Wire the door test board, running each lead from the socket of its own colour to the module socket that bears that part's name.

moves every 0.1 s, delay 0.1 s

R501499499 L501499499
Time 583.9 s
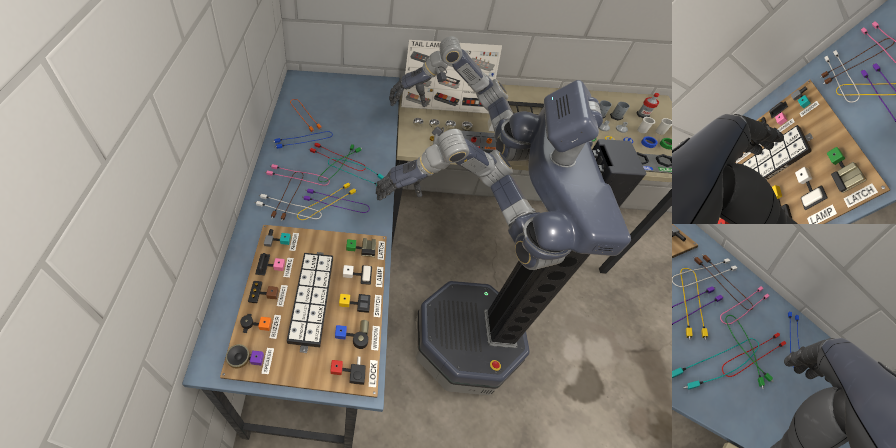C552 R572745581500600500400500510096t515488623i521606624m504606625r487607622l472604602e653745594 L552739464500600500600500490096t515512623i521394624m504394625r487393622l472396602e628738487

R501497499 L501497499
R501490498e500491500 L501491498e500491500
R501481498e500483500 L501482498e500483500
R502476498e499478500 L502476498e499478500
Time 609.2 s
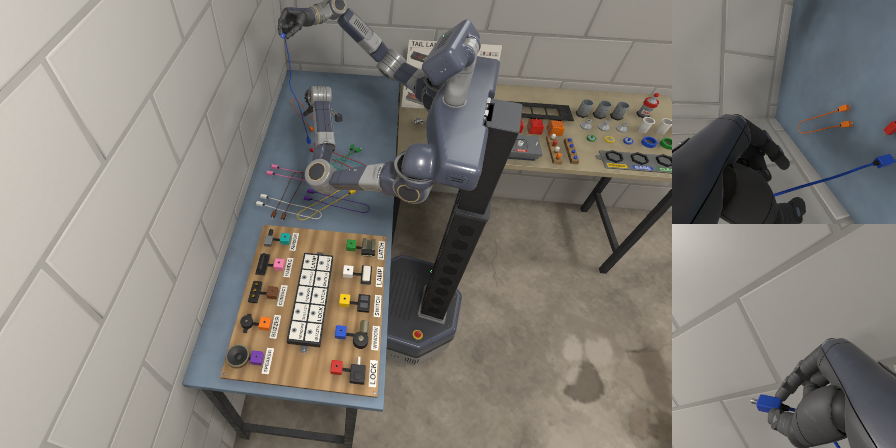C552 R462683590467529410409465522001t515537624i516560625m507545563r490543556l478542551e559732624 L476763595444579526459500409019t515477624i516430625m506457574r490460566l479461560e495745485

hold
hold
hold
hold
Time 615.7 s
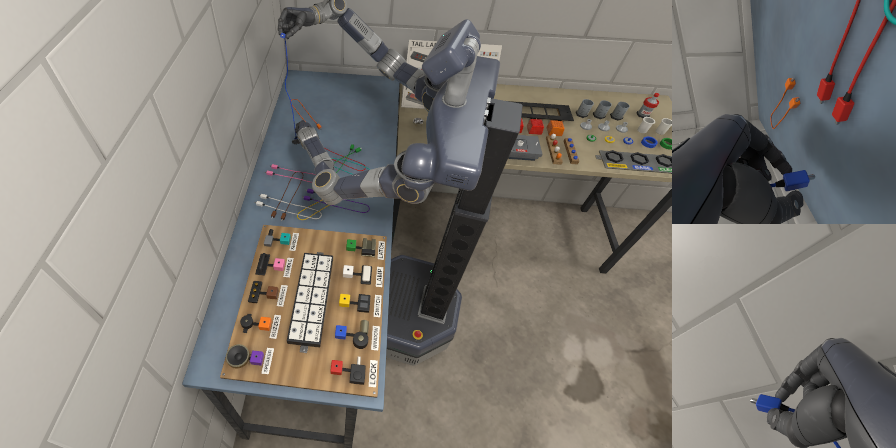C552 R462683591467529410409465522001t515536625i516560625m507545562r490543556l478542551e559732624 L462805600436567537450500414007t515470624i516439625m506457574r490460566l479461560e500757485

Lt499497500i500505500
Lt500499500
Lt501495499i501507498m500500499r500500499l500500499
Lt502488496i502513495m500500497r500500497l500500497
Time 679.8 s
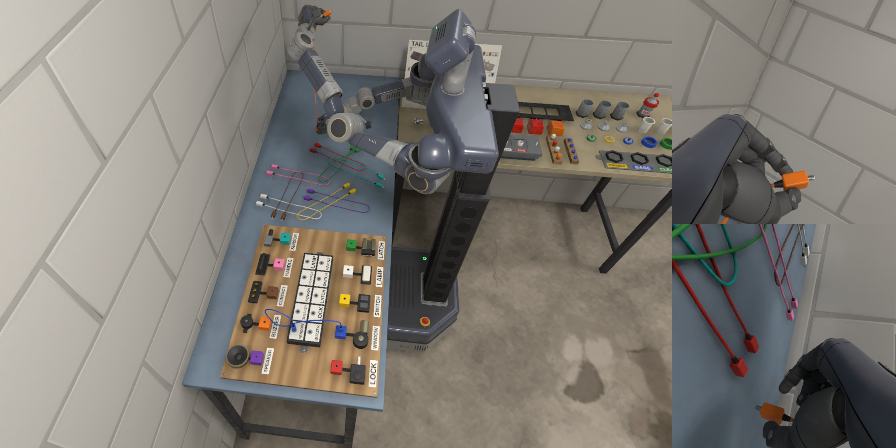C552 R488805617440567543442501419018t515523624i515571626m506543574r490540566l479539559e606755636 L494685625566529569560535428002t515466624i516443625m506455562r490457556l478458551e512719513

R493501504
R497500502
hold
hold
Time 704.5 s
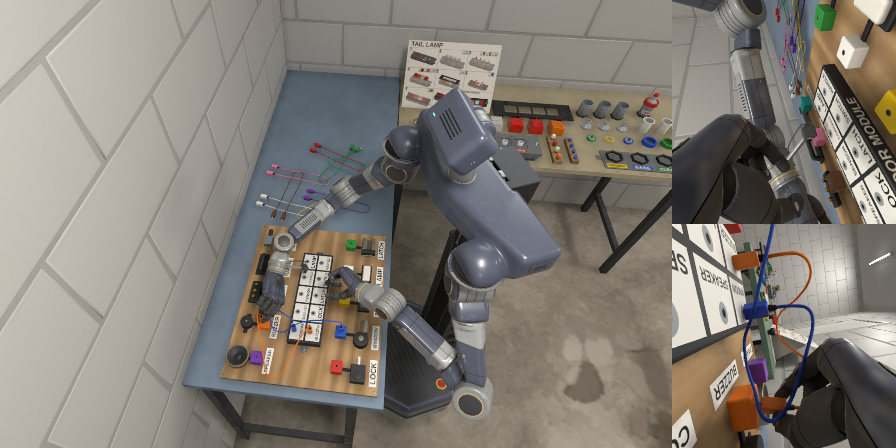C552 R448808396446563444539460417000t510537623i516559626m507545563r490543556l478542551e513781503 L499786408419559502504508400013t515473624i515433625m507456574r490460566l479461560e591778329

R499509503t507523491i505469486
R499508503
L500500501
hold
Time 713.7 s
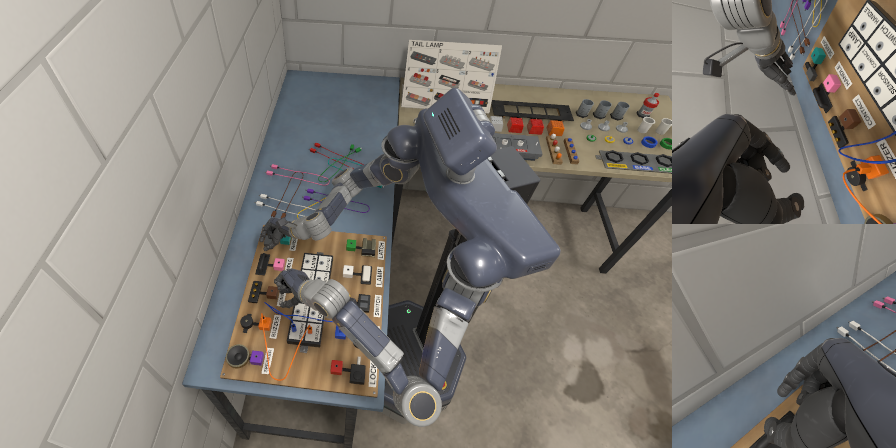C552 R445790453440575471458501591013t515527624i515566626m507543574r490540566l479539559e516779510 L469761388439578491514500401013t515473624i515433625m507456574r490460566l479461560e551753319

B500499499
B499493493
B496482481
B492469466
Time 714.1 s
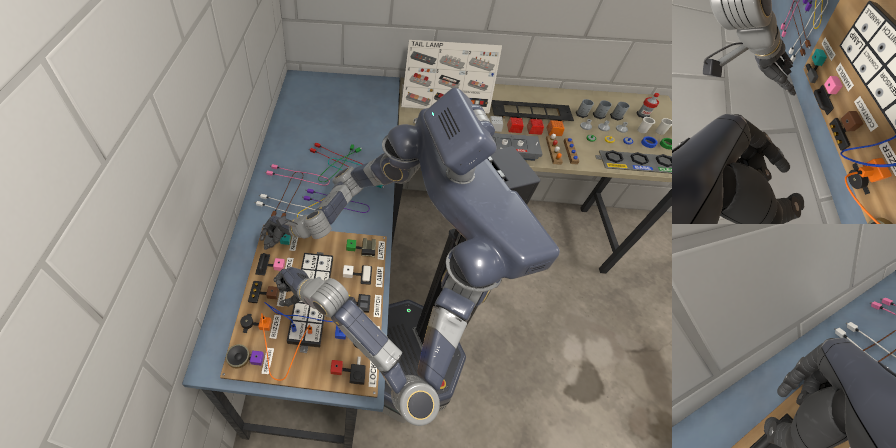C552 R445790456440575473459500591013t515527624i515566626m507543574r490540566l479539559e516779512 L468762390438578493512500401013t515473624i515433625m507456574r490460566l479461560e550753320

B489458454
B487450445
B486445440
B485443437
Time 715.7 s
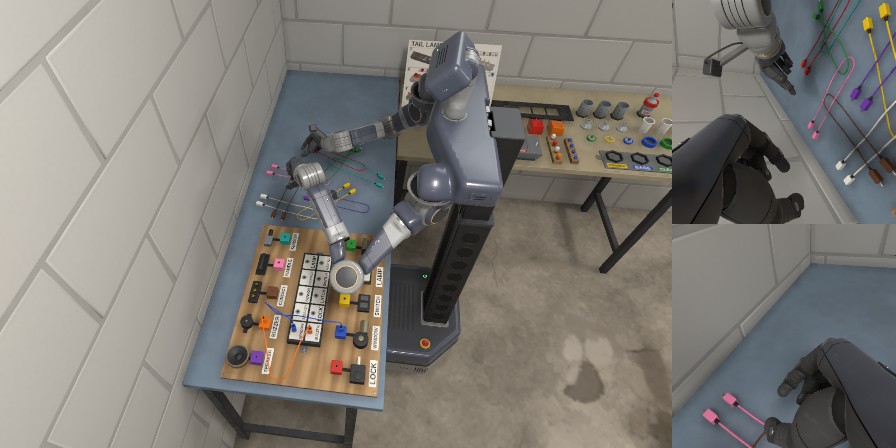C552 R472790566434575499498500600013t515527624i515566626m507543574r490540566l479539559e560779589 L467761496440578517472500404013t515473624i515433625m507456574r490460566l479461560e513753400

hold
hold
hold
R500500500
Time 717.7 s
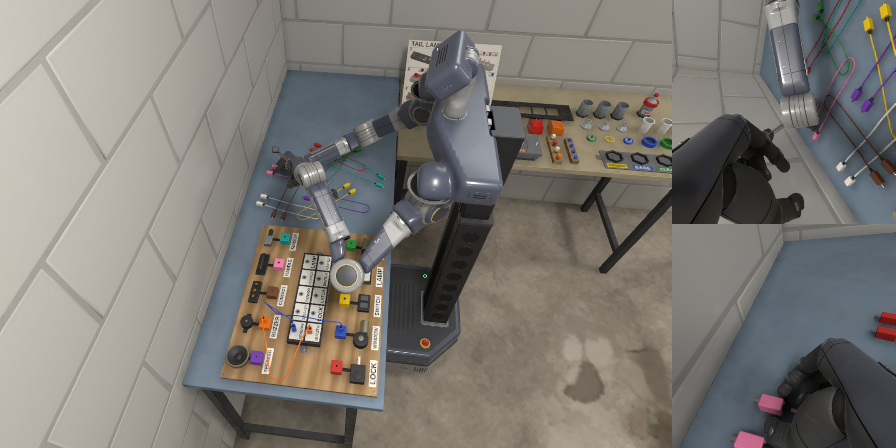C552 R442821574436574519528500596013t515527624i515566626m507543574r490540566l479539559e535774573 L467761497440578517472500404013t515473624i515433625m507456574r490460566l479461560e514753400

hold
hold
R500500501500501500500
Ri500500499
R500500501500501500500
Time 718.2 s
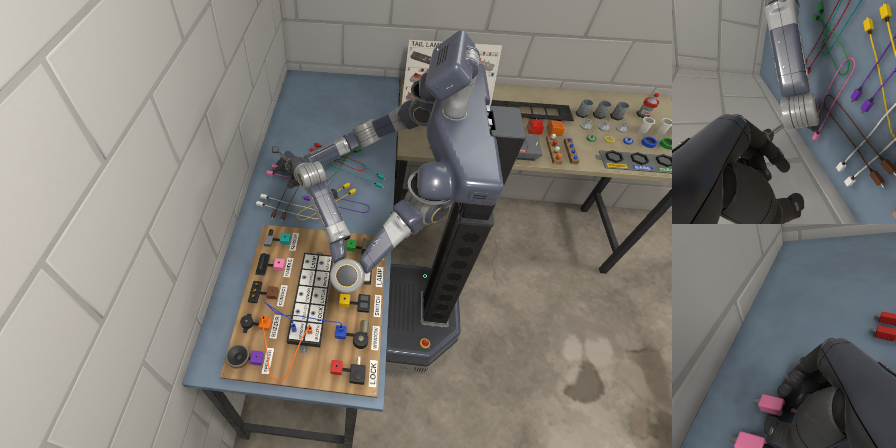C552 R441821575436574519529500596012t515527624i515566626m507543574r490540566l479539559e535774573 L467761497440578517472500404013t515473624i515433625m507456574r490460566l479461560e514753400

Rt499500501
hold
Ri500500501
Rt499504500i500498501
Rt500507499i500497500
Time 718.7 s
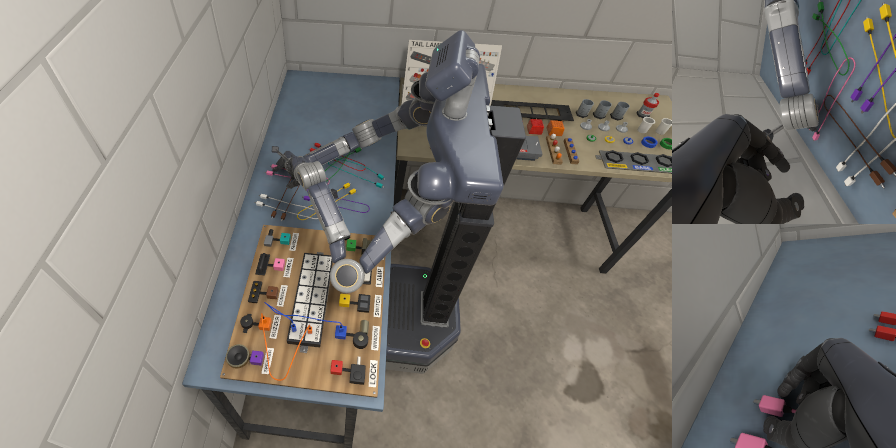C552 R441821575436574520529500596012t515528625i515566625m507544574r490540566l479539559e535774572 L467761497440578517472500404013t515473624i515433625m507456574r490460566l479461560e514753400

Ri500494500
Rt499506500i500494500
Rt499504500
Rt499504500i501494500
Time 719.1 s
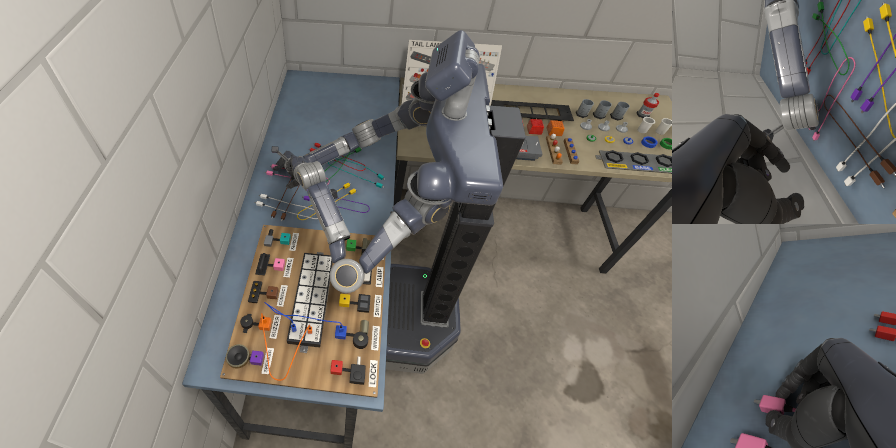C552 R441821575436574520529500596004t516534625i515561626m507544574r490540566l479539559e535774572 L467761497440578517472500404013t515473624i515433625m507456574r490460566l479461560e513753400

Rt500504498i501495498
Rt500511496i502488496m500500498r500500498l500500498
Rt501517493i503482493m500500497r500500497
Rt500513496i502488496l501500497
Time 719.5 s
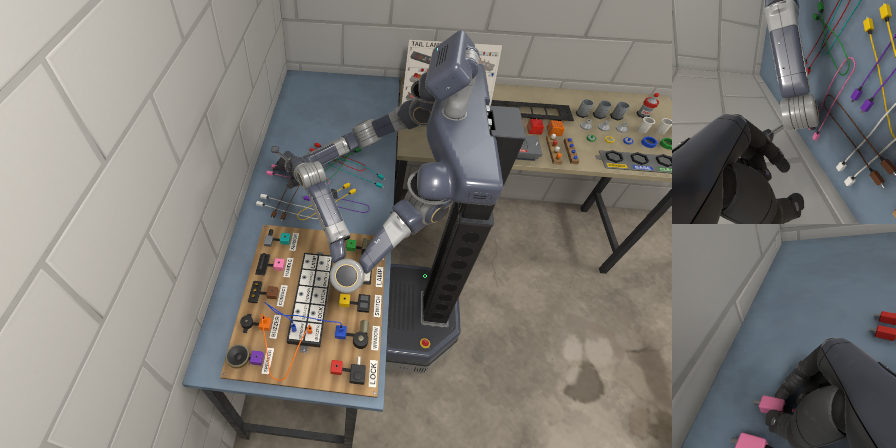C552 R441821575436574520529500596002t516535624i516559625m507544573r490540565l479539559e535774572 L467761497440578517472500404013t515473624i515433625m507456574r490460566l479461560e513753400

R501499500t499508498i501493498m500500497r500500497
Rm500500497r500500497l501501497
Rm500500497
Ri501492497m500500497r500500497l500500498
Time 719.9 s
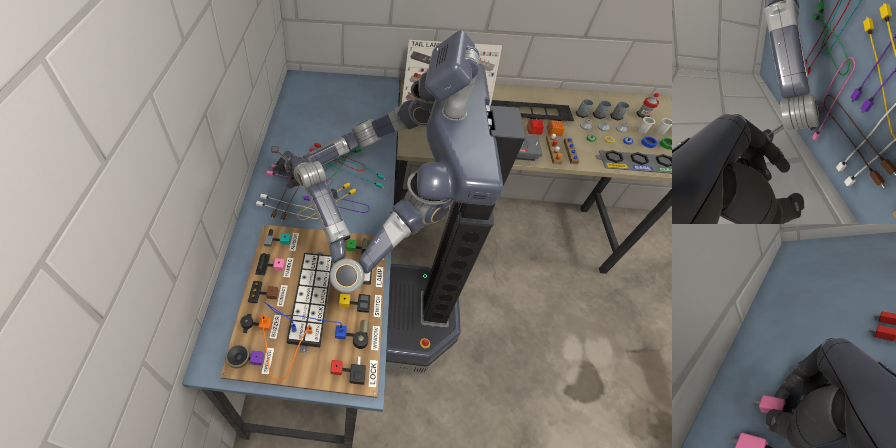C552 R441821575436574520529500596002t516535624i516559626m507544569r490540561l479540555e535774572 L467761497440578517472500404013t515473624i515433625m507456574r490460566l479461560e513753400

Rt500508497m500500497r500501497l500500498
R501498500 Lt500504500i500496500
R501493500m500500497r500501498l500501498
R502486500
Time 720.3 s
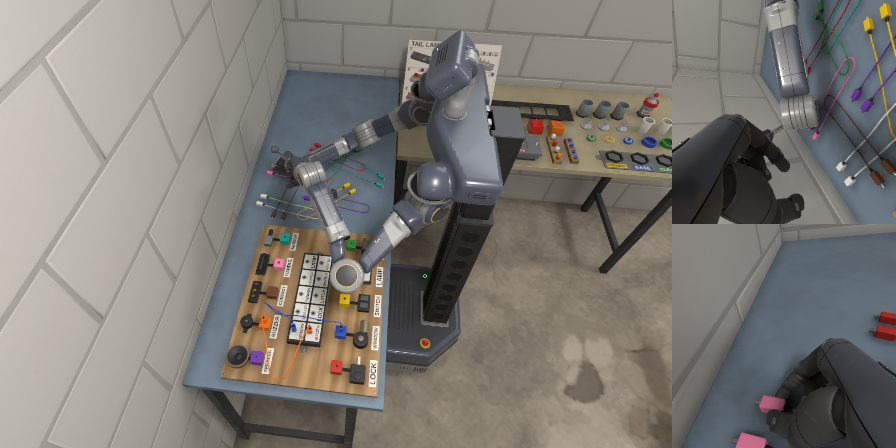C552 R441820575436574520529500596002t516535624i516559625m507544566r490541559l479540553e535774572 L467761497440578517472500404016t515474624i515432625m507456574r490460566l479461560e513753400

R505475500500498501500m500500497r500501498
R510464499500494502500e511499518 L502500501
R518457497500489504500m500501499l500501499e522502526 L506501507
R526453496500485506500t501510497i502490497r499501499e532505529 L512504516500501500500
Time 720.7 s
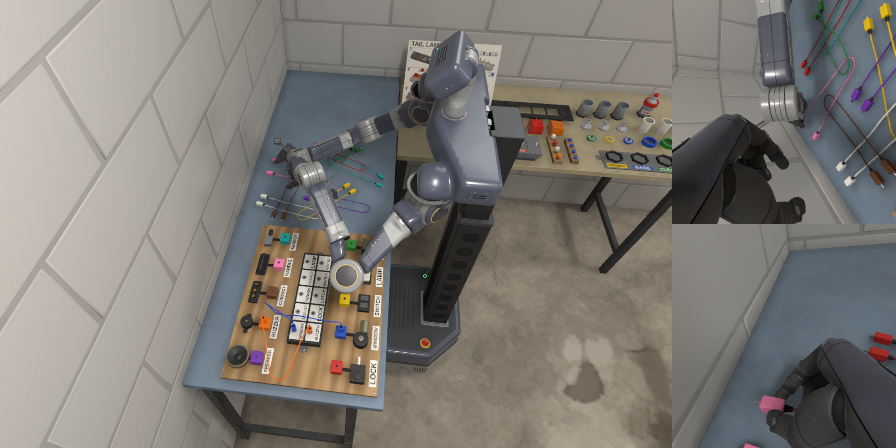C552 R444808574433573515523501597002t516535624i516559625m507544563r490542557l478541552e537774577 L467762497440578517472500404019t515477624i515429625m507456574r490460566l479461560e514753400

R531450496499482507500t501511496i502488496e538505528 L520508527500502500500
R533449495499480507500t501513496i502487496r500501499e541504526 L526511536500502500500
R533449494500479507500t501515495i502485495e540501524 L529512542500503500500
R532449494500479508500t502516495i503483494e539497522 L530511545500503500500
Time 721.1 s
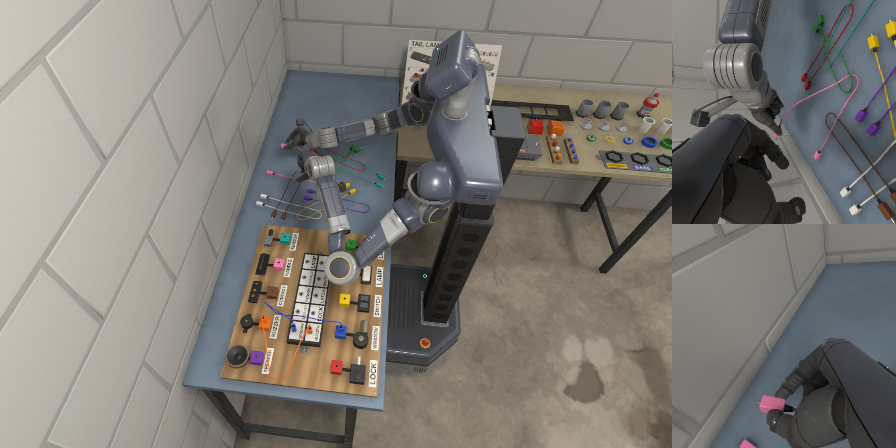C552 R457785571425566494495502600002t516535624i516559625m507545563r490542556l478542551e554776590 L476766510441579519469500405019t515477624i515429625m507456574r490460566l479461560e510754406

R532449494499479508500t502517494i503482493e538493521 L531508545500503500500
R532449493499479508500e537489520 L531504545500503500500
R532448493500479508500e536485520 L530501543500503500500
R531448493500479508500e535481519 L529498541
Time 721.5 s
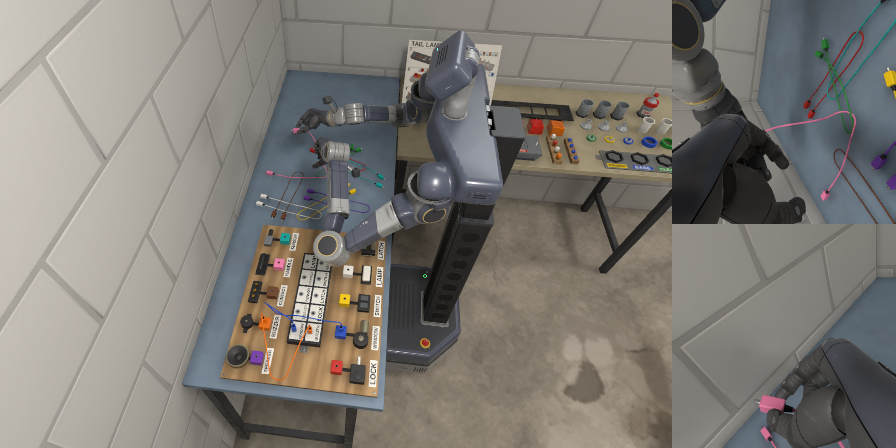C552 R471762568423557470463501593001t516536624i516559625m507545563r490543556l478542551e571773599 L489769531442579521465499406019t515477624i515429625m507456574r490460566l479461560e503754422

R527447492500479508500e532477519 L527494538501502501500
R522445492500479509500e527474518 L525491535501503501500
R517444491500479510500e521472516 L523491532501503500500
R512442490500479510500e513471516 L522491530
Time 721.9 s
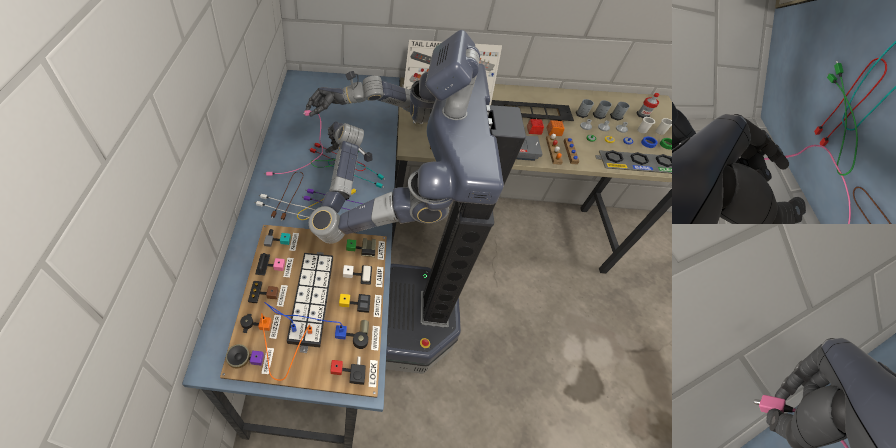C552 R482738564430548447437493577001t516536624i516559625m507545563r490543556l478542551e585763608 L501766548443578523461499408019t515477624i515429625m507456574r490460566l479461560e499750441

R510441489499479511500e506473513 L516493522501501500500
R509441489499479511500e500477511 L511496513500501500500
R509441489500479511500e490481509 L506497505500501500500
R509441488500479511500e481485507 L502498500
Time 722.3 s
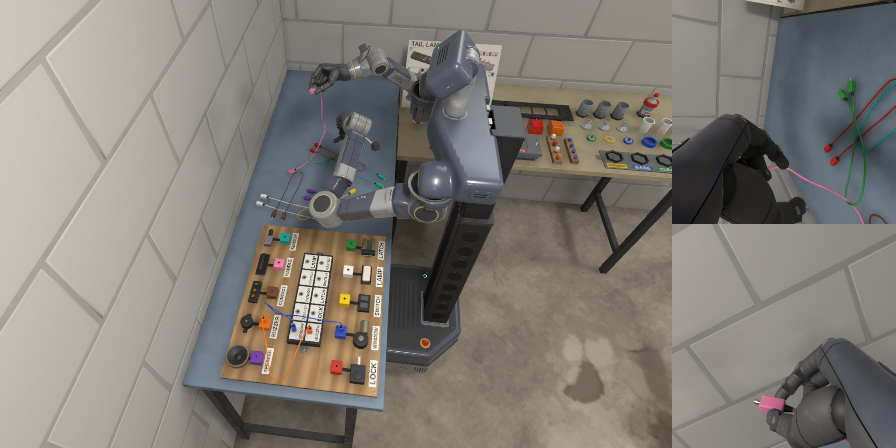C552 R487712559444538427418481554001t516536624i516559625m507545563r490543556l478542551e589751614 L507764558443579524460499408019t515477624i515429625m507456574r490460566l479461560e499747453

R509444488499480511500e472488504
R508449489500481510500e471489504
R507461492500485508500 L501500499
R505474494499491505500
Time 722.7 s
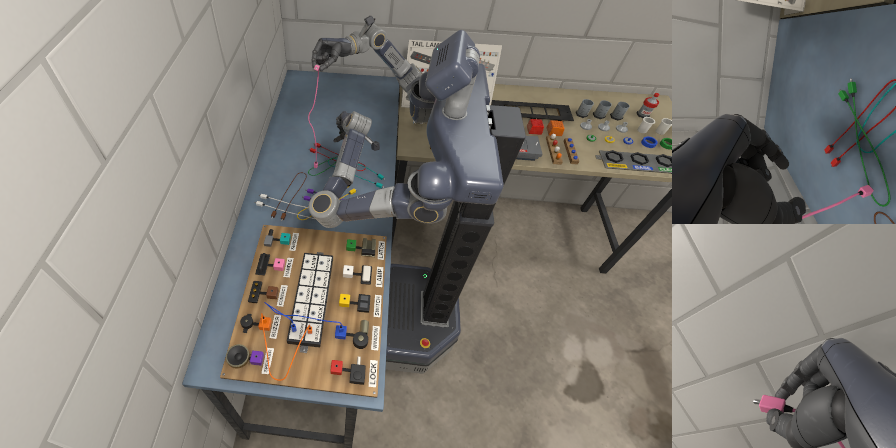C552 R491688555462531413410468528001t516536624i516559625m507545563r490543556l478542551e578743617 L507764558443579525460500409019t515477624i515429625m507456574r490460566l479461560e499747453

R503487496499496502500
hold
hold
Rt501512497i502488496m500500499
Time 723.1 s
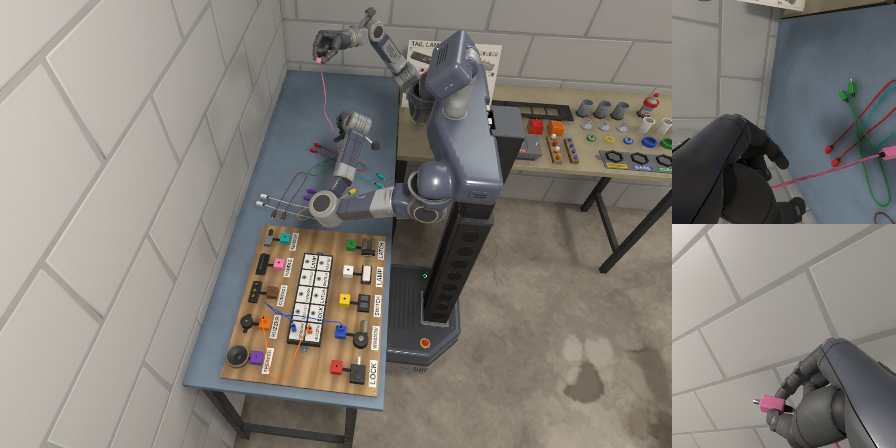C552 R492683554466529410409465523001t516536624i516559625m507545563r490543556l478542551e574741617 L507764558443579525459500409019t515477624i515429625m507456574r490460566l479461560e499747453

Rt500507498i501492498
hold
R501500498t501507498
L501500498
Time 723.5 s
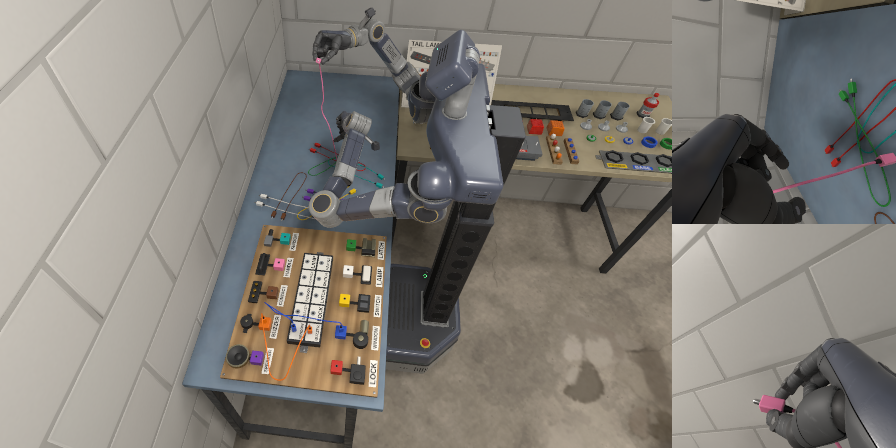C552 R492684554466529410409465523002t516535624i516559626m507545562r490543556l478542551e574742617 L507764558443579525459500409019t515477624i515429625m507456574r490460566l479461560e499747453

R501500498
hold
hold
hold
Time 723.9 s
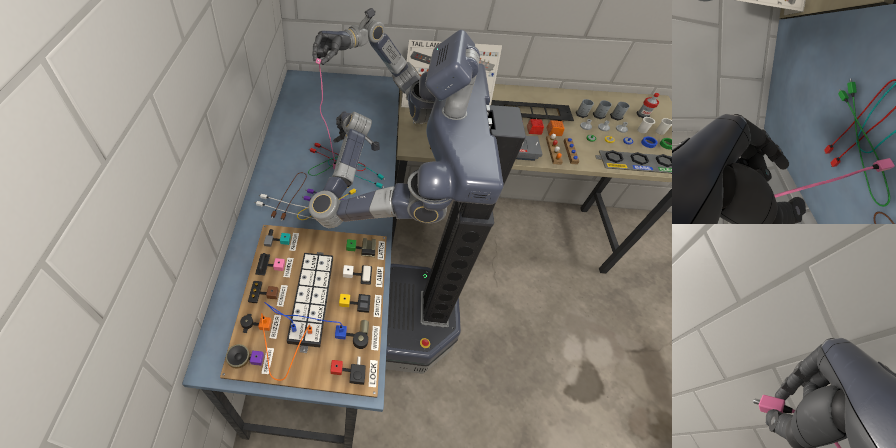C552 R491684554466529410409465523002t516535624i516559626m507545562r490543556l478542551e574742617 L507764558443579525459500409019t515477624i515429625m507456574r490460566l479461560e499747453

hold
L501499498
hold
hold
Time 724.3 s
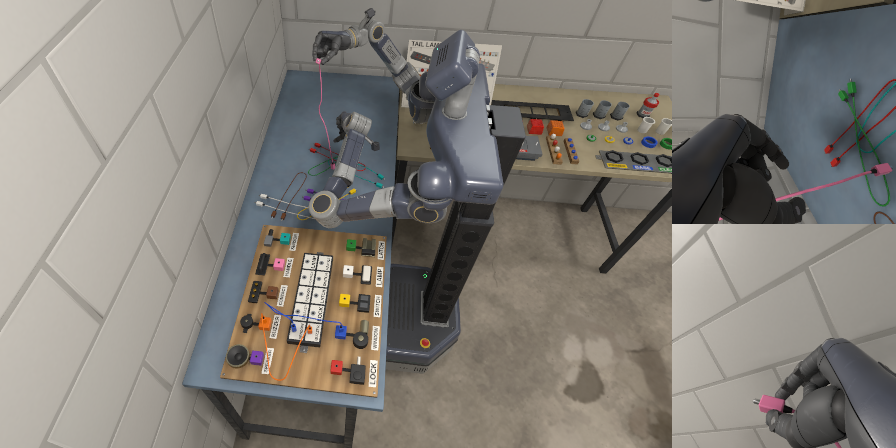C552 R491684554466529410409465523002t516535624i516559626m507545562r490543556l478542551e574742617 L507764557443579525459500409019t515477624i515429625m507456574r490460566l479461560e499747453

hold
hold
hold
hold
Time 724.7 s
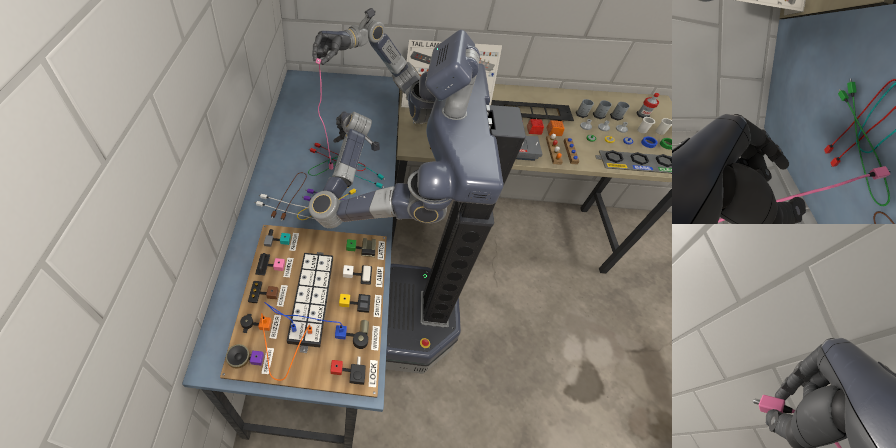C552 R491684554466529410409465523002t516535624i516559626m507545562r490543556l478542551e574742617 L507764557443579525459500409019t515477624i515429625m507456574r490460566l479461560e499747453

hold
hold
hold
hold
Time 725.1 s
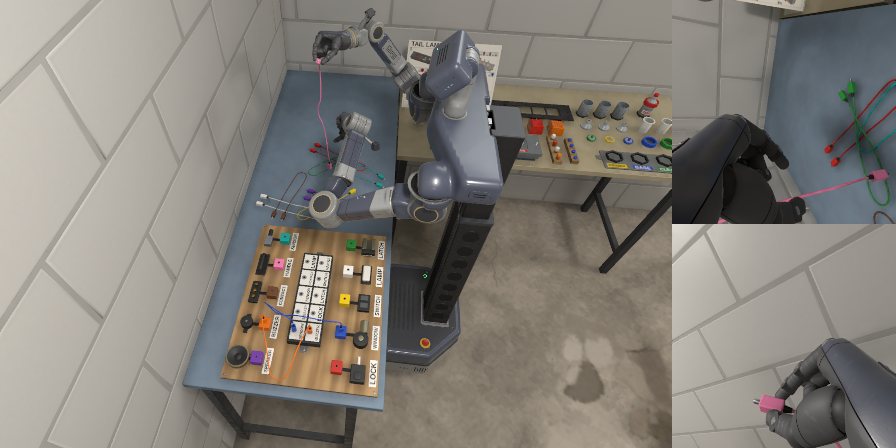C552 R491684554466529410409465523002t516535624i516559626m507545562r490543556l478542551e574742617 L507764557443579525459500409019t515477624i515429625m507456574r490460566l479461560e499747453

hold
hold
hold
hold
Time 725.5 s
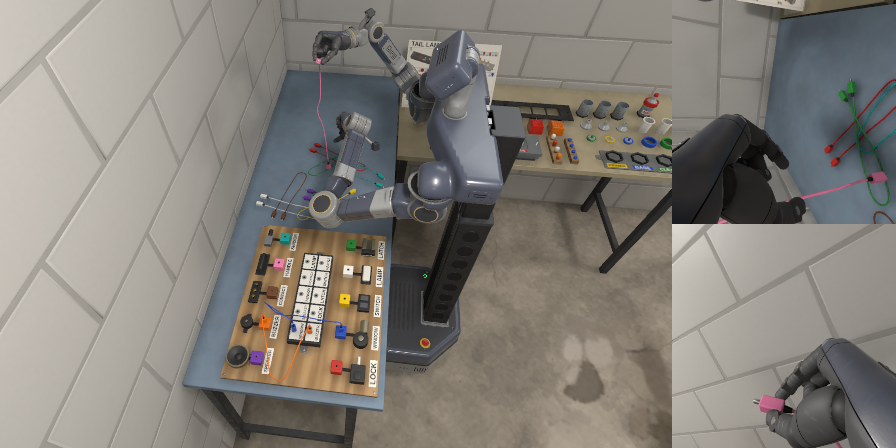C552 R491684554466529410409465523002t516535624i516559626m507545562r490543556l478542551e574742617 L507764557443579525459500409019t515477624i515429625m507456574r490460566l479461560e499747453

hold
hold
hold
hold
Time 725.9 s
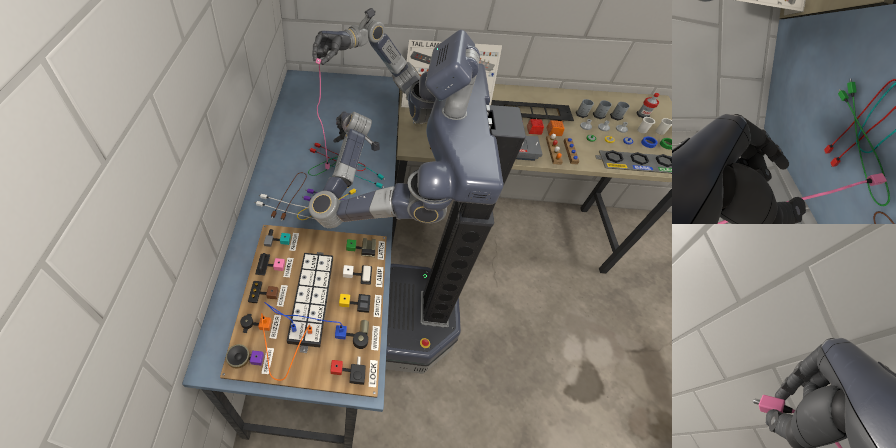C552 R491684554466529410409465523002t516535624i516559626m507545562r490543556l478542551e574742617 L507764557443579525459500409019t515477624i515429625m507456574r490460566l479461560e499747453

hold
hold
hold
hold
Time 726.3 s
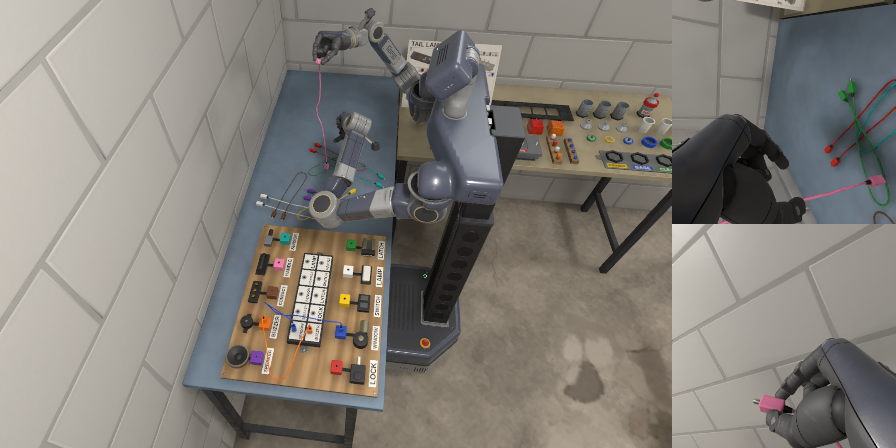C552 R491684554466529410409465523002t516535624i516559626m507545562r490543556l478542551e574742617 L507764557443579525459500409019t515477624i515429625m507456574r490460566l479461560e499747453

hold
hold
hold
hold
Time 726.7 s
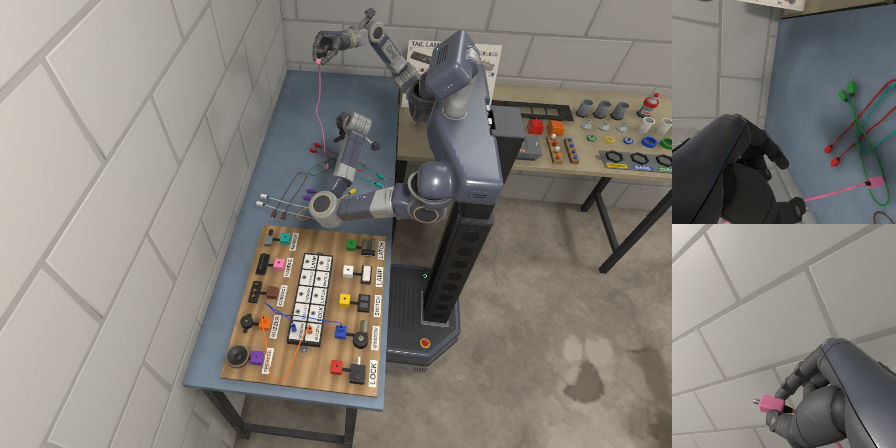C552 R491684554466529410409465523002t516535624i516559626m507545562r490543556l478542551e574742617 L507764557443579525459500409019t515477624i515429625m507456574r490460566l479461560e499747453

hold
hold
hold
hold
